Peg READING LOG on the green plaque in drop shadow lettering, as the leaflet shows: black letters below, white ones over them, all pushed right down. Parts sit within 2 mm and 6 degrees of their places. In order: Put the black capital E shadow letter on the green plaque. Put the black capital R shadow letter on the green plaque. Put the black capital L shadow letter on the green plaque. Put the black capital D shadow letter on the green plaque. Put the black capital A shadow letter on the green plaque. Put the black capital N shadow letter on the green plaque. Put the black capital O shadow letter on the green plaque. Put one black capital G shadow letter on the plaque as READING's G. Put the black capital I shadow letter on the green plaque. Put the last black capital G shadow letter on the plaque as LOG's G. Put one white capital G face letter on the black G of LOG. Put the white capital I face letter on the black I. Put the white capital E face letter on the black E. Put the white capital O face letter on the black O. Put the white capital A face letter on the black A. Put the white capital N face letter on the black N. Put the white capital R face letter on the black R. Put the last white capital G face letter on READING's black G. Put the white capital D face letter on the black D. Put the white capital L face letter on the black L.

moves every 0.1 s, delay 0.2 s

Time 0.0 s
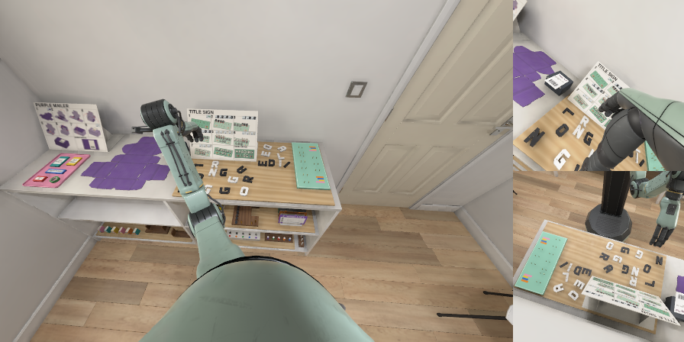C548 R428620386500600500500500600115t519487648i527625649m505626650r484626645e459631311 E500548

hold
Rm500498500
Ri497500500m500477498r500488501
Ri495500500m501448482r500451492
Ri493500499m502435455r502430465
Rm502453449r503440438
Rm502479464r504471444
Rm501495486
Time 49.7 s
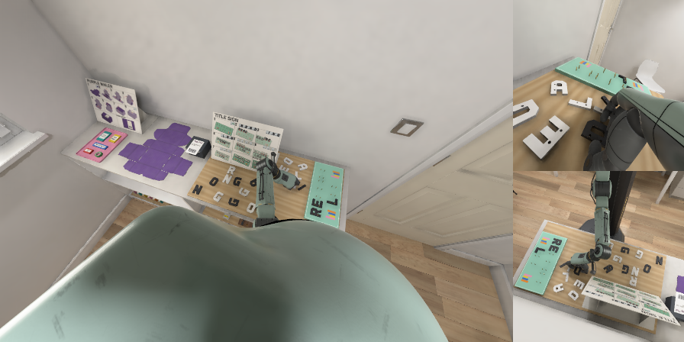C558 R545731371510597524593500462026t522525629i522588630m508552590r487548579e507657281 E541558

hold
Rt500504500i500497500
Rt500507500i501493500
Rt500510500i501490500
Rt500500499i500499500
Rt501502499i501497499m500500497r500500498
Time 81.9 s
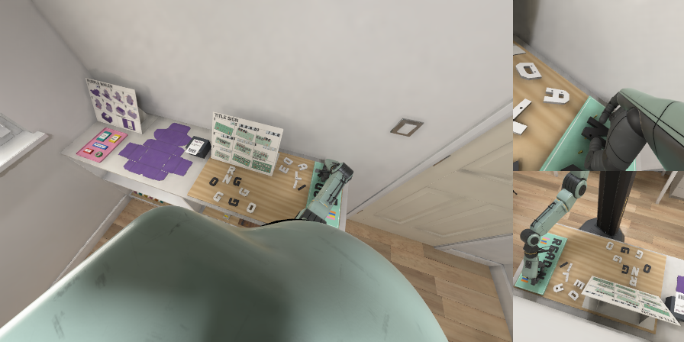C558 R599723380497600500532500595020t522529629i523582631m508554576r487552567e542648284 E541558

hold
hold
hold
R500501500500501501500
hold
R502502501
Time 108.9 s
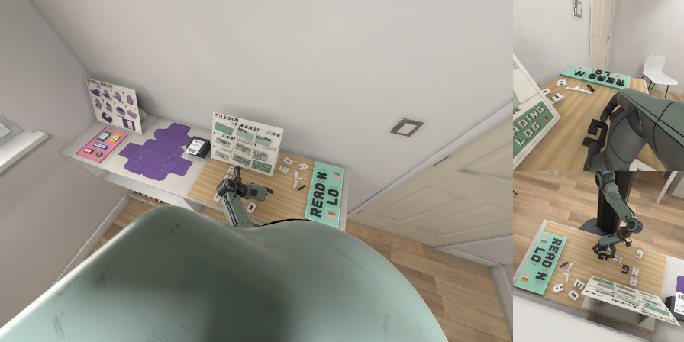C558 R510718356514587547595501470030t521522632i522589632m508554578r487551569e502664254 E541558

R549500519
R549500520
R549500520500501499500
R548499520
R548499519501501499500
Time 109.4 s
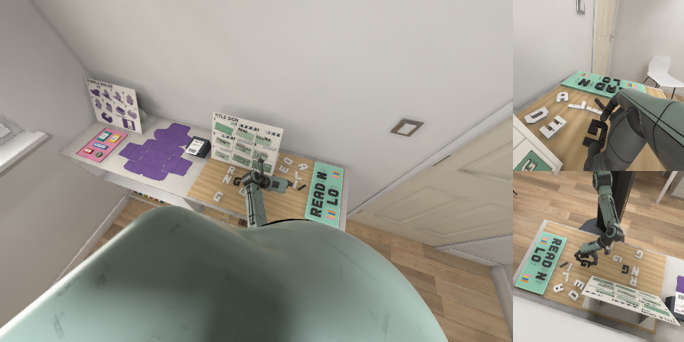C558 R537718367514587547595501470030t521522632i522589632m508554576r487551568e506663261 E541558

R549500519
R549500519
R549499520
R549499520
R549500520500501500500
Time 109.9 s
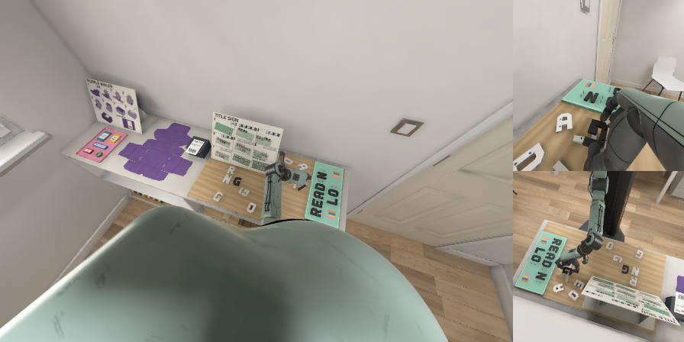C558 R564718377515587547595501469030t521522632i522589632m508554576r487551568e512660273 E541558

R549500519
R549500519
R548501519
R541503517
R532506513500501499500
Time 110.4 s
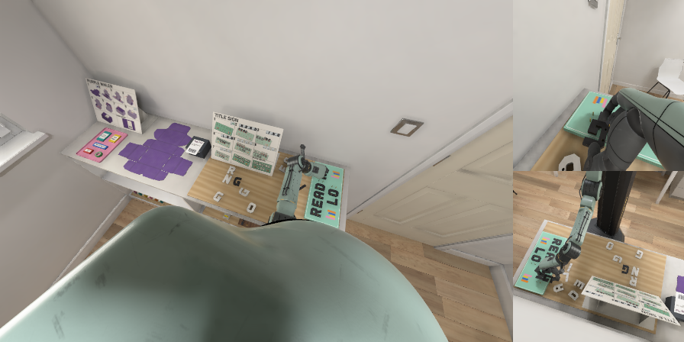C558 R591718388515587547595501468030t521522632i522589632m508554576r487551568e525651290 E541558

R518508507
R506509502
hold
R500501500
hold
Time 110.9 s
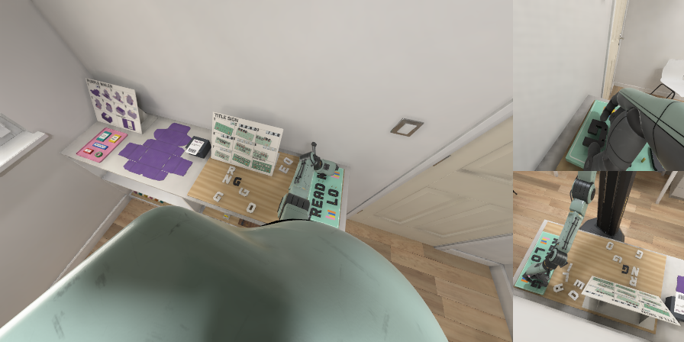C558 R603722392516587547595500468030t521522632i522589632m508554576r487551568e531644298 E541558

hold
hold
hold
hold
R501501500501501500500
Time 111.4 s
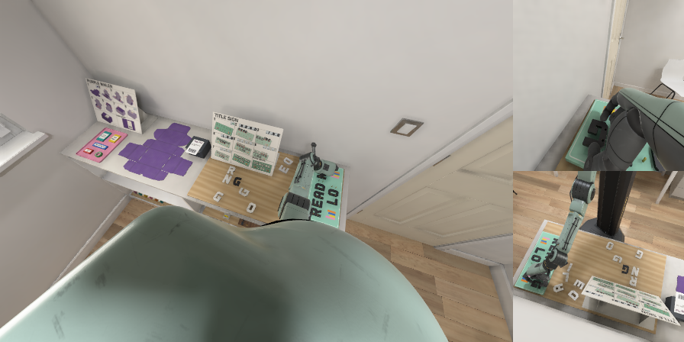C558 R603722393516587547595500467030t521522632i522589632m508554576r487551568e531644298 E541558

R502502500
R502502500
R502503500
R501503500
R500503500t501510497i501492498
hold
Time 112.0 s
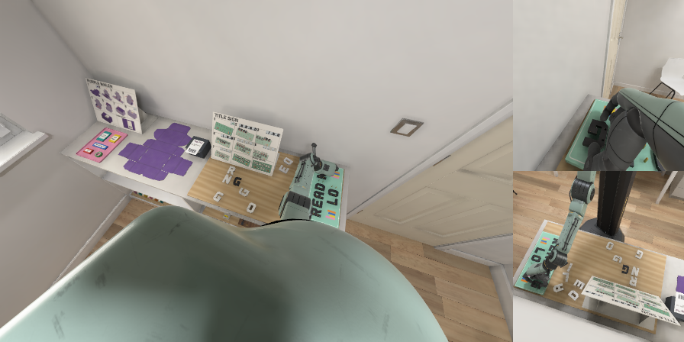C558 R604724393516586548594500467030t521522632i522589631m508554576r487551568e532643300 E541558

R500500500
hold
hold
R500504500
R500508500501500500500
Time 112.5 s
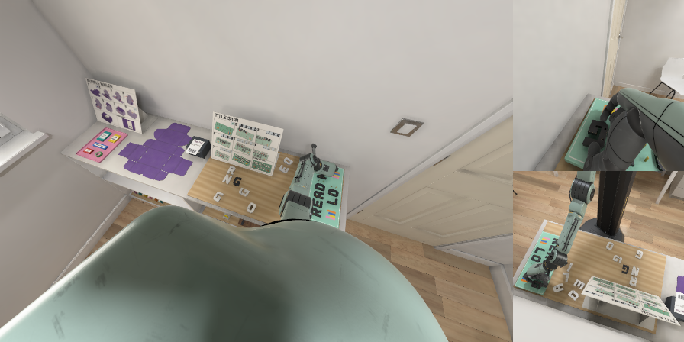C558 R603724393516586548594500467030t522522631i522590632m508554576r487551568e532643300 E541558

R500508500
R500508499501500500500
hold
hold
hold
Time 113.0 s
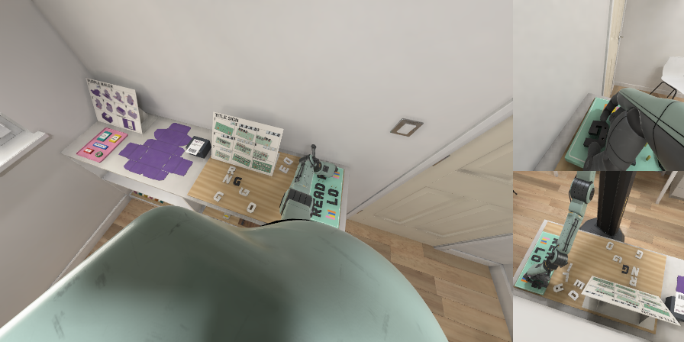C558 R604726393517585550594501467030t522522631i522590631m508554576r487551568e533642301 E541558

hold
Rt500505499i500496499
R500505499t499500500i500499500
R500504499t500499501i500500501
R499502499t499499503i500501503
R499496499t497499503i499502503
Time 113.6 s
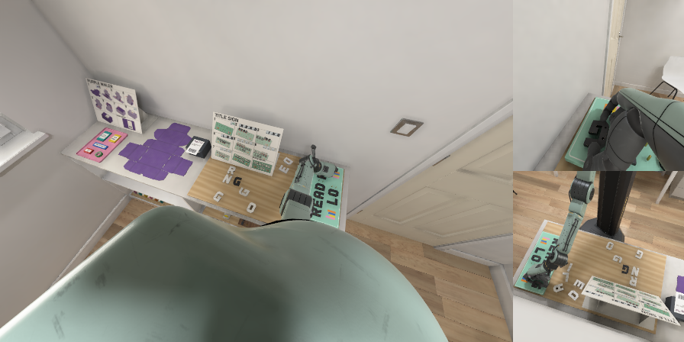C558 R604726393517585549594501467031t522522631i522590631m508554576r487551568e533642301 E541558

R500490499t498499504i499501504
R501484499498497501500
R501481500496492501500t500499501i500501502m500499505r500498505
R502486500494488501500i500501500m500498508r500499506
R503493500492485502500t501500499m500498509r500499507
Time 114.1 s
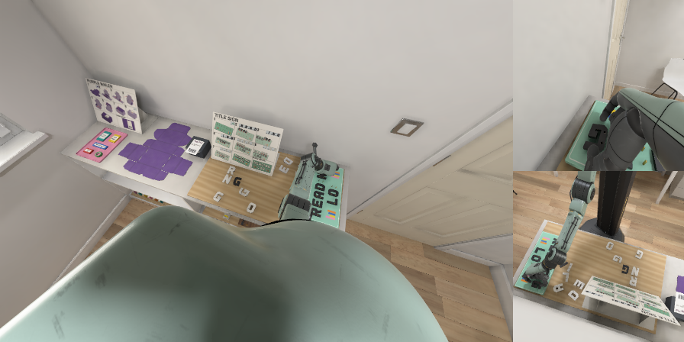C558 R604719393513587547596501472033t520520636i521592636m508553577r487551568e532646296 E541558

R503498501492484502500m500500508r500499507
R503498501492484501500
R502499501492483500500m500501503r500499504
R503499501492483499500
R502499500492484499500m500500501
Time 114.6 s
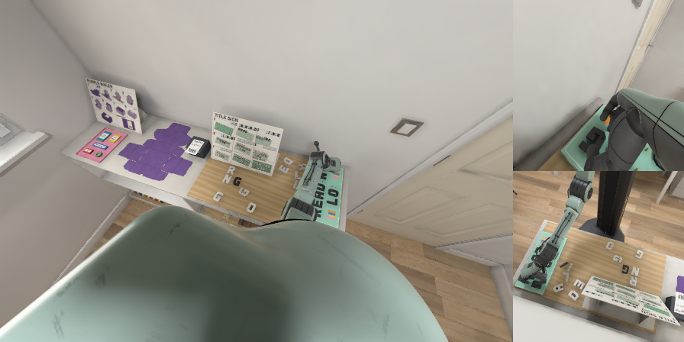C558 R604718392499594535600501502033t521520635i521593636m508552588r487549578e535646294 E541558

R502499501492484499500
R502500501492484498500
R502500501493484498500
R501500500493484497500
R501499500492484497500
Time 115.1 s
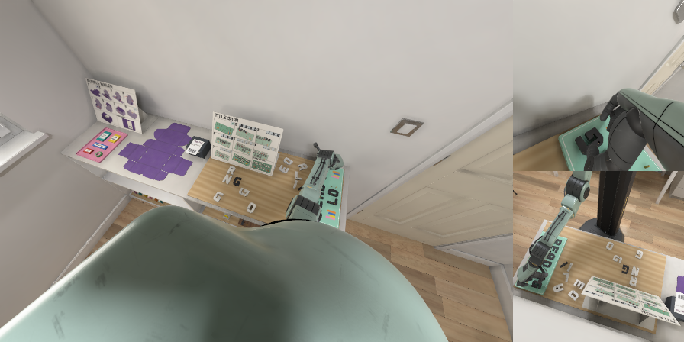C558 R605718392493598518594500533033t521520635i521593636m508552589r487549579e539643295 E541558

R501499501493484496500
R501500501494485496500
R500502500494486496500
R500503501495488496500
R500506500497492498500
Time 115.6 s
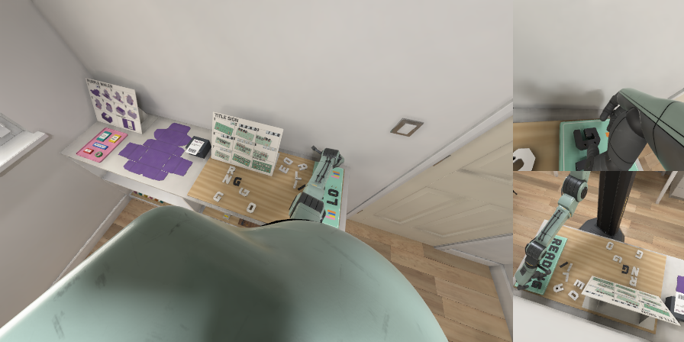C558 R606718392498600503581500559033t521520635i521593636m508552589r487549579e541641297 E541558

R500508500498496499500
R500505500
hold
hold
R500500500
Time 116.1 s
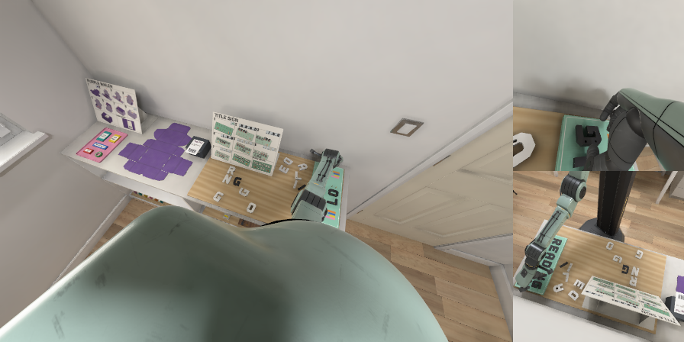C558 R606721392500600500576500565033t521520635i521593636m508552589r487549579e542640298 E541558

hold
Rt500501497i500499497
R500501500t501505494i501495494
Rt501508495i501492495
Rt501510497i502491498
Rt500508499i501490500
Ri500495500
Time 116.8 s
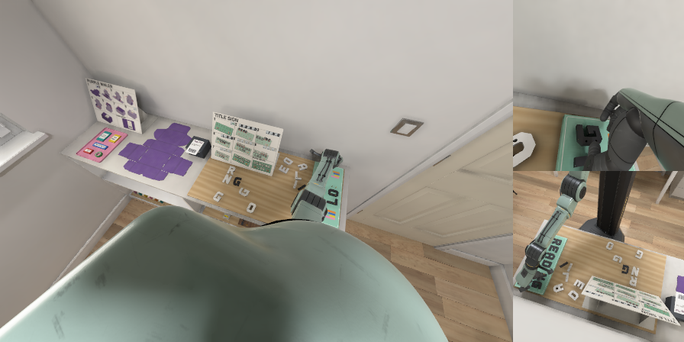C558 R606721392500600500576500565024t522526629i522586630m508552589r487549579e542640298 E541558

Rt500503500i500495500
Rt500505500i500497500
Rt501500499i501495498m500500499r500500499
Rt500497500i500499500m500501500r500500501
Rt500499500i500499500
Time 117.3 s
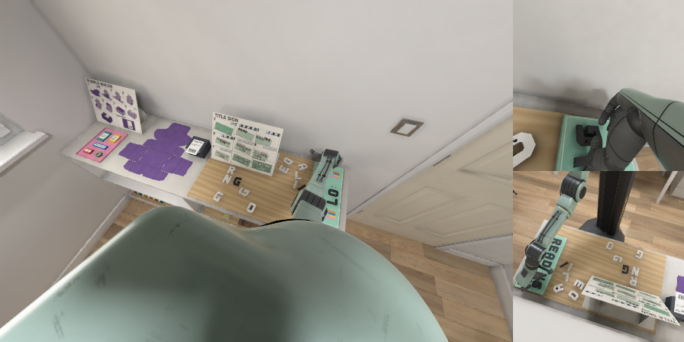C558 R606721392500600500576500565011t522535629i523577631m508552589r487549579e542640298 E541558

Rt500501500i500499500m500500501r500500501
Rt501509497i502492497m500500498r500500497
Rt500501500i500500501m500500501r500500499
Rt500500501i500501500m500500501
Rt500499502i499505502r500500502
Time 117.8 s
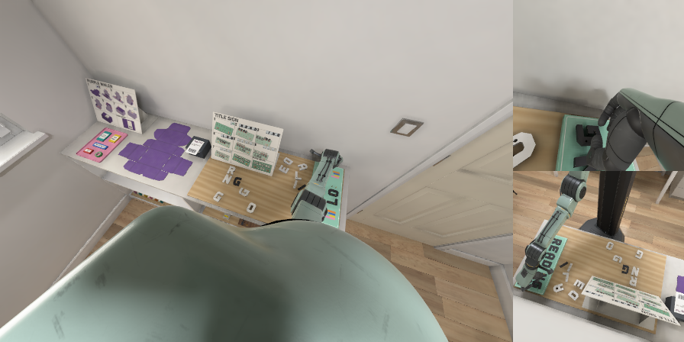C558 R606721392500600500576500565006t523537627i525572629m508553588r487549578e542640298 E541558

Rr500500501
R500501500t500501500
hold
hold
hold
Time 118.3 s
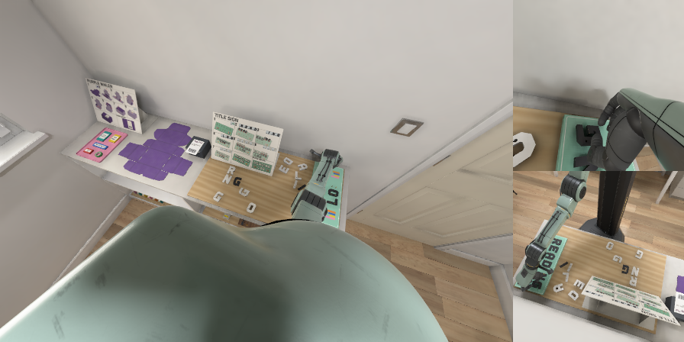C558 R606721392500600500576500565009t523537629i524576631m508552590r487549580e542640299 E541558

R500500500
R500502500
R500506500
R500510500
R500510500
R500507500
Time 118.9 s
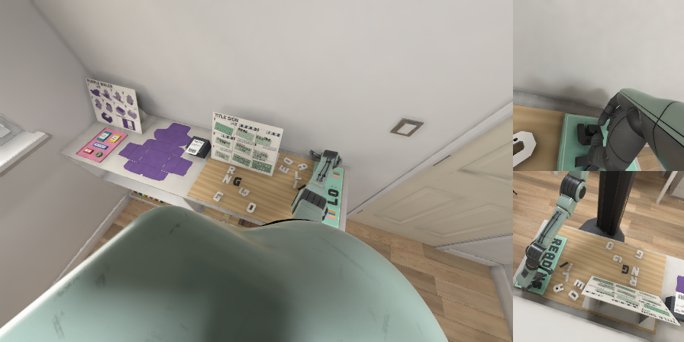C558 R606724392500600500576500565009t522537629i524576631m508552590r487549580e543638300 E541558

R500505500
R500504500
R500503500
R500502500
hold
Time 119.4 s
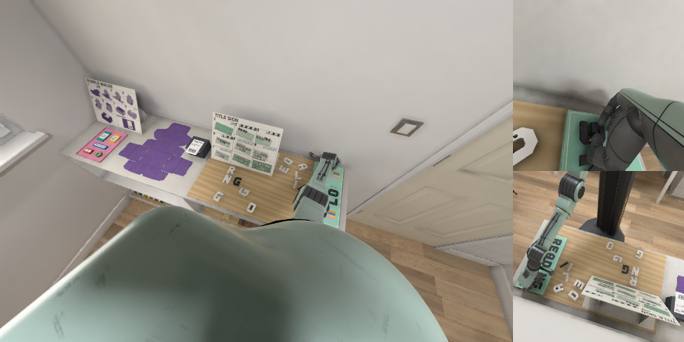C558 R606727392500600500576500565008t522537629i524576630m508552590r487549580e544637301 E541558

hold
R499494499i499500500
R499486499t500503499i500497499m500500498r500500499
R497480497501505501500t500507497i501493497m500499496r500500496
R493479494503510502500t501511495i502490495
R490487491503514502500t500498501i500501501m500500502r500500501
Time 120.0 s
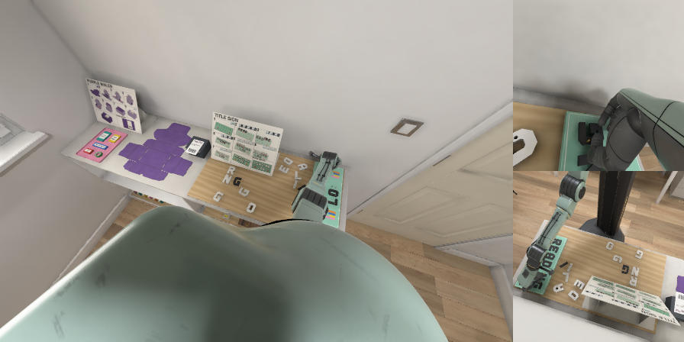C558 R605721391500600501578500563004t522539628i524573629m508552588r487549578e541641298 E541558

R489494490503516503500t500495503i499505503m500500503
R488499490504517503500r500500503
R488500490504517502500m500501501
R488501489504517502500
R488500489504517501500
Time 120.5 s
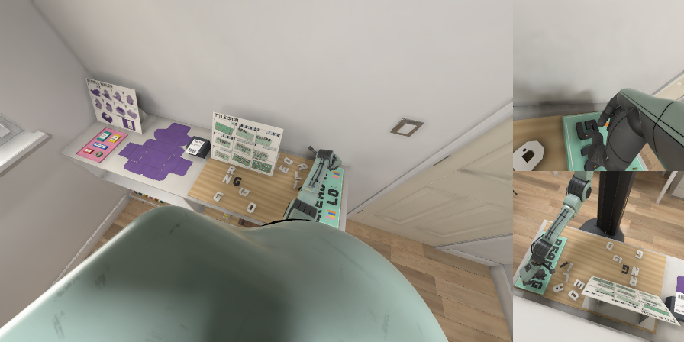C558 R599718387496600508592500540005t522538629i524574631m508552589r487548579e534648291 E541558

R488500490504517501500
R488501490505517501500
R487501490505517501500
R487501490504517500500
R487500490504517500500
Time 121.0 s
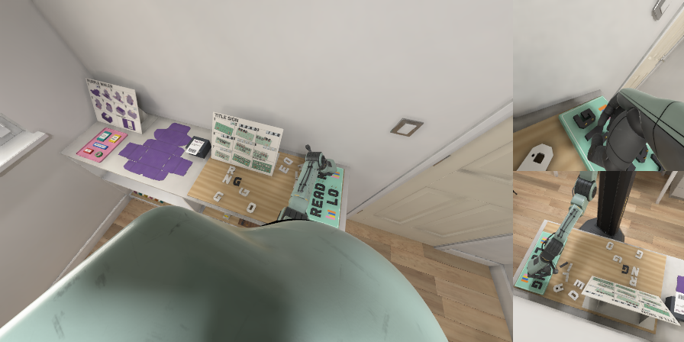C558 R593718381499598519600500508007t522538629i524575631m508553590r487548579e527653286 E541558

R487500490504517500500
R487500490504517499500
R487501490504517499500
R486501491504516499500
R487501491504516498500
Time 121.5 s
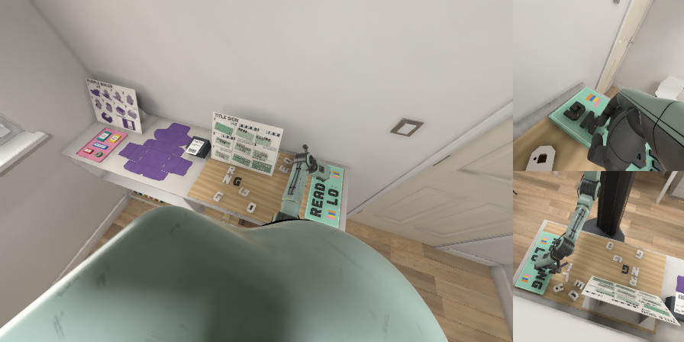C558 R586718376507596527597500475007t522538629i524575631m508553590r487548579e521655284 E541558

R487501490504517498500
R486501490504517498500
R486500491504517498500
R486501491504517498500
R487500491503517497500
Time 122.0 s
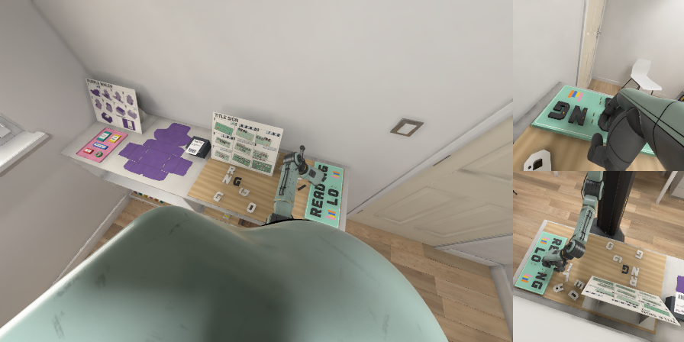C558 R579718371520593531584500445007t522538629i524575631m508553590r487548579e517655284 E541558

R487500491503517497500
R486501492503517497500
R487504492502517497500
R487511492502517497500
R488519493502516497500
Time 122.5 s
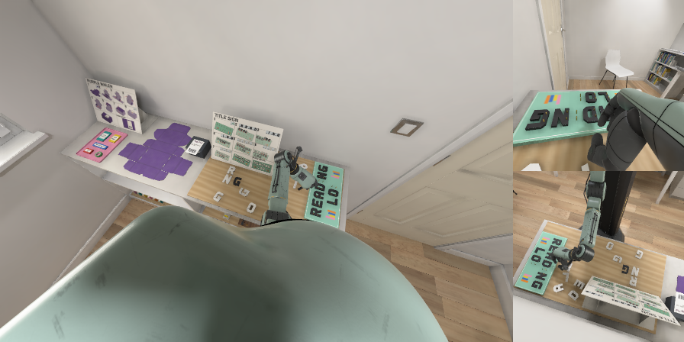C558 R572718366536589528561500421007t522538629i524575631m508553590r487548579e514653289 E541558

R492526495501510498500
R497527498
R499520499
R500511500
hold
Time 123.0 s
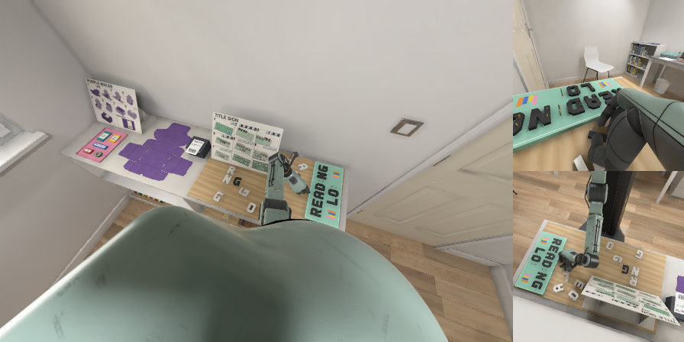C558 R568730362545586523545500411007t522538629i524575631m508553590r487548579e514648298 E541558

R500501500
hold
Rt499500499
hold
hold
hold
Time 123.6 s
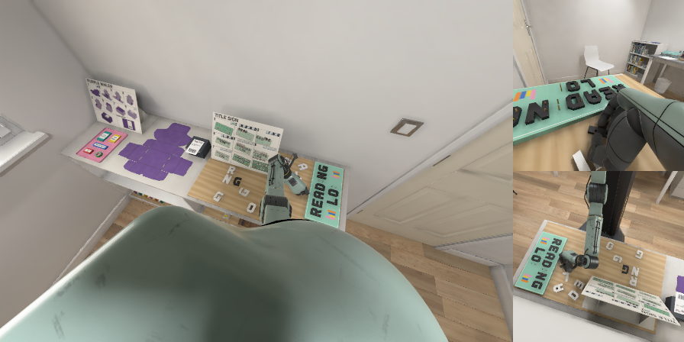C558 R568731363544587523545500411006t522538628i524575631m508553590r487548579e514647299 E541558

R501500499t500501500i500498500
Rt500504501i501495500
hold
Rt500504500i501495500
R500497500t499503500i500495500
R500491500t499503500i500495500
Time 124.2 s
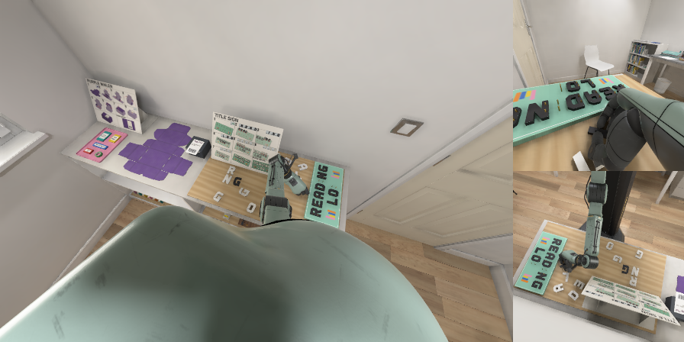C558 R568731363544587523545500411000t523542629i525569631m508553590r487548579e514647298 E541558

R501480500t500500499i500498499
R501472500500497500500t501503497i501496497m500500497r500500498
R504474500500491500500t501507495i501493495m500499496r500500496
R507480500500485499500t501509495i501493495
R508489501500482499500t501510496i502491496m500500496r500500496
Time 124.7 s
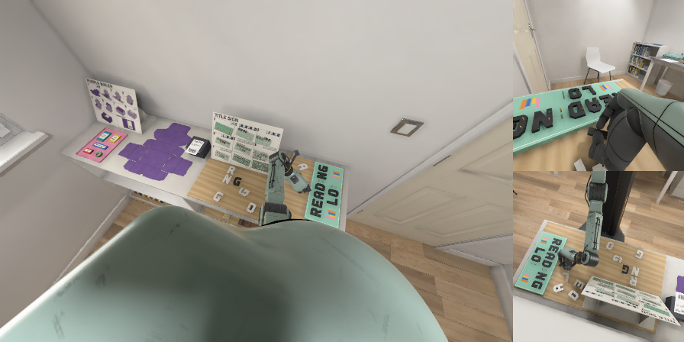C558 R569721363542587525551500414000t522541629i524568631m508553587r487549578e514652290 E541558

R509496501500481499500m500500496r500500497
R509499502500481499500m500500496r500500497
R508500502501481500500t501510495i501491495m500500496r500501497
R508500501501481500500
R508500501501481499500m500500496r500501497
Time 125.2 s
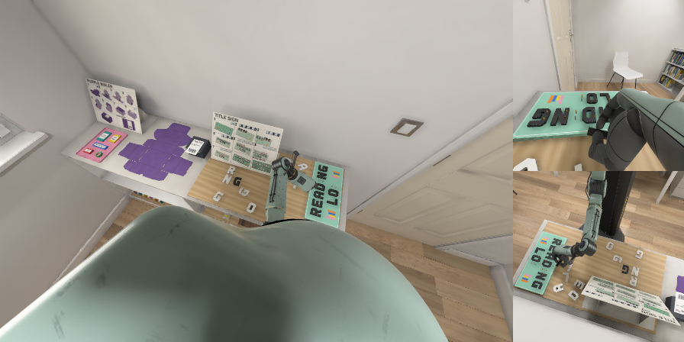C558 R573718364529587540580500440000t522541629i524568631m508552581r487549572e513659275 E541558

R509500501501482499500
R509500502501482500500m500501497r500501497
R509500502500481500500
R508500501500481500500
R508500502501482500500m500501499r500501499
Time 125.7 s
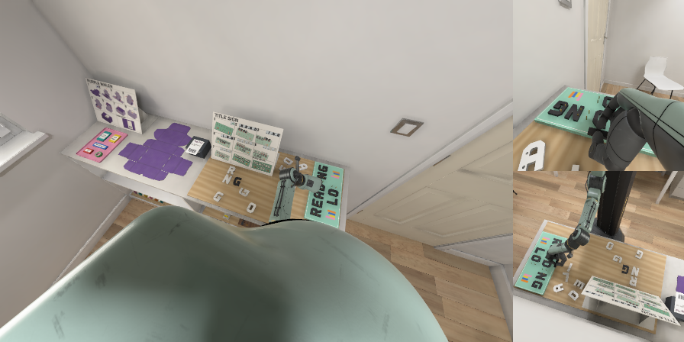C558 R577718365515587547595500468000t522541629i524568631m508553577r487550568e513663263 E541558

R509500502501482500500
R509500502501481500500
R509500502501481500500
R509500502501482500500
R509500502500482500500
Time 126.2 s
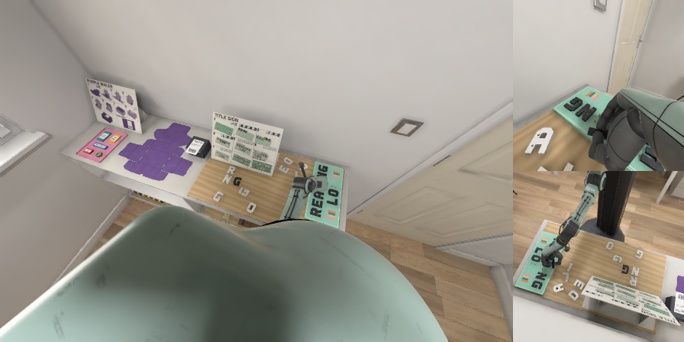C558 R581718367498587549600501504000t522541629i524568631m508554576r487551567e514664256 E541558

R509500503500482500500
R509499503501482500500
R509499503501481500500
R509500503500481500500
R509500503500482500500
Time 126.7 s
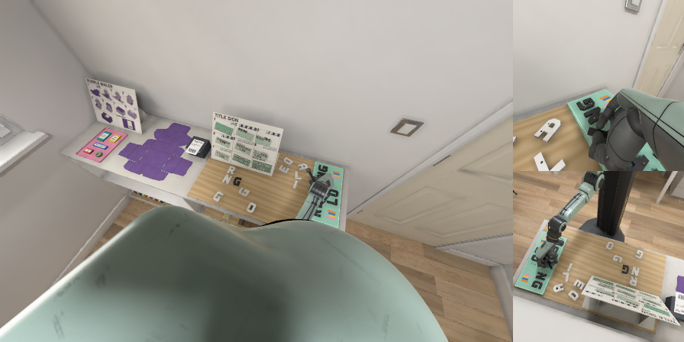C558 R585718368481587546592500538000t522541629i524568631m508554576r487551567e519663258 E541558

R508499503500482500500
R508499503500481500500
R508500503500481500500
R509500504500482500500
R509500504500482500500
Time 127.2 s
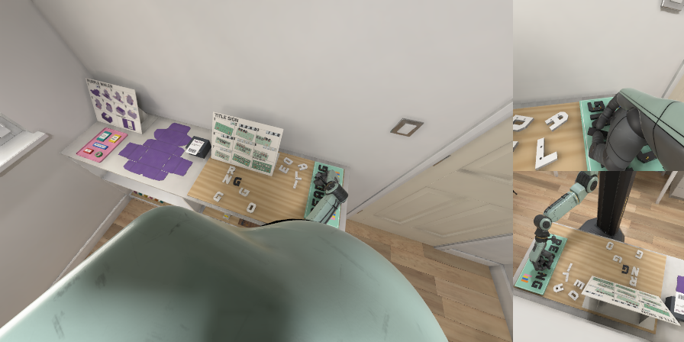C558 R590718369465587535571500571000t522541629i524568631m508554576r487551567e529660264 E541558

R508500503500481500500
R507502503500482500500
R507506503500485500500
R506509503499488500500
R503510501499493500500
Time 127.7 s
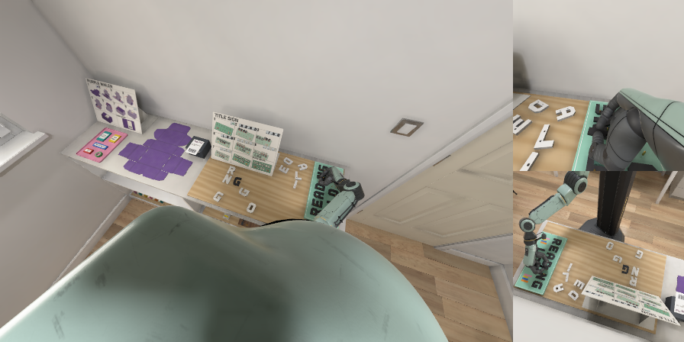C558 R593719371456587523546500589000t522541629i524568631m508554576r487551567e544652274 E541558

R501510500
R500507499500500500500
hold
hold
hold
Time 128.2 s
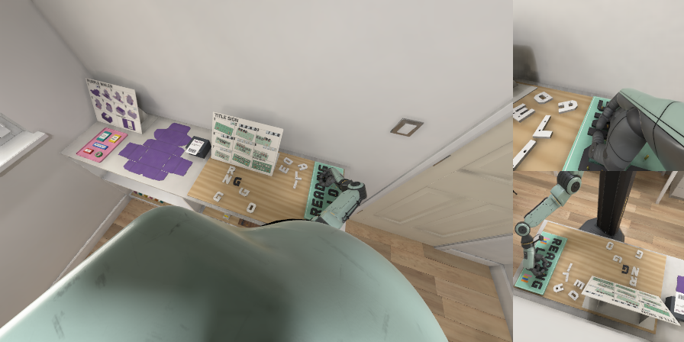C558 R594723371454587520541501591000t522541629i524568631m508554576r487551567e549648278 E541558

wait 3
R500501502
R500502503
R501502503
R501503502
R500503500
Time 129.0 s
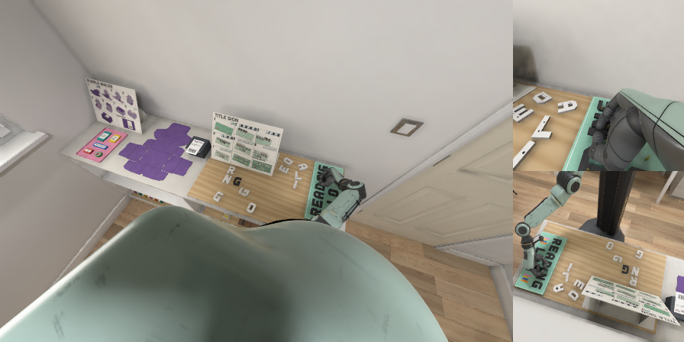C558 R594724372454587520541501591000t522541629i524568631m508554576r487551567e550648278 E541558

R500504500
hold
hold
hold
R500502500500500499500
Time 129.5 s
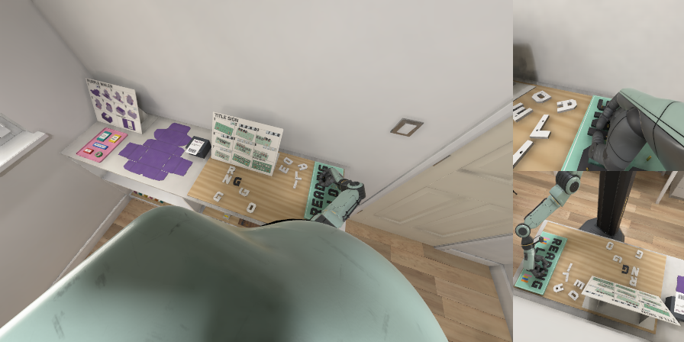C558 R594725372454587520541501591001t522541629i524568631m508554576r487551567e550647279 E541558

R500505500
R499506500500500499500
R500504500
R500501500500500499500
hold
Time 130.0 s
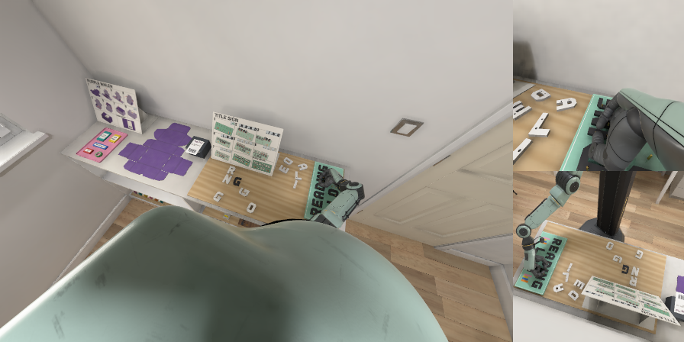C558 R594727372456587520541500591001t522541629i524568631m508554576r487551567e551647279 E541558

hold
Rt501508497i502493496
R499499500t500503499i500498499
R499498500t500499500i500501500
R499497501
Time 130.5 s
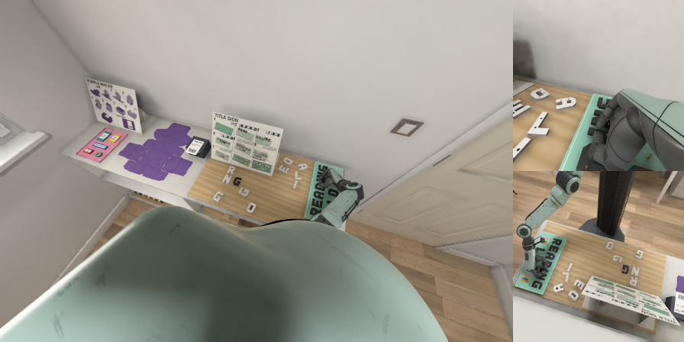C558 R594727372456588520541500591001t522541629i525567631m508554576r487551567e550647279 E541558

R500493500t500498500i500502500
R499489499t500498500i499503500m500500501r500499501
R491486499500503500500t500496500i499506500m500499506r500498505
R483484500500506499500t500493501i499508500m500500507r500497507
R474487499499508499500t500491501i499510499m500500507r500498509
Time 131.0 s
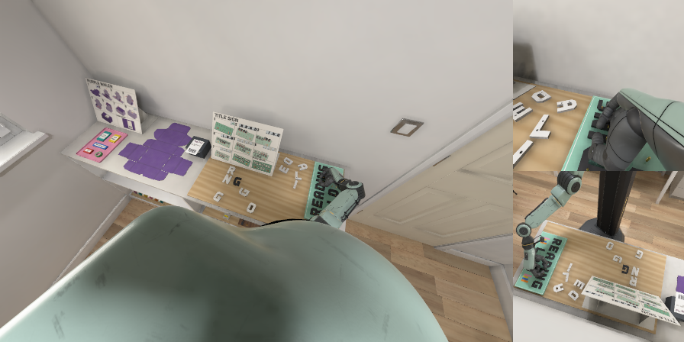C558 R593723372457588520542500591004t522539629i524570631m508554576r487551568e546650276 E541558

R466492500499510499500t500490500i499511499m500500507r500499507
R460496499499512499500t500490500i499511500m500499506r500500505
R457498499499513498500i499507500
R455500499499514498500t500497499m500499502
R454500499499514499500t500500499
